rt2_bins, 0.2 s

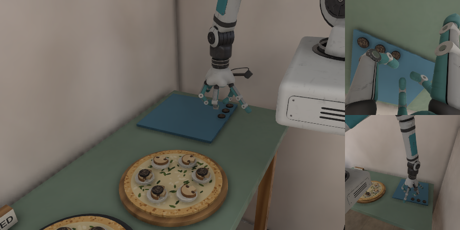R 422 -267 71, 0 1 -100, 52 86 1, 36, tips 0 -27 132, 111 -36 131, 15 21 132, -15 21 132, -113 -36 129. Base. Camera 107 694 574, 41 -78 -47, -89 -44 -5

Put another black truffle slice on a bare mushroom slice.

0 125 113 117 128 128 126 196 128 128 128 128 128 128 128 128 128 128 128 128 128 128 128 128 128 128
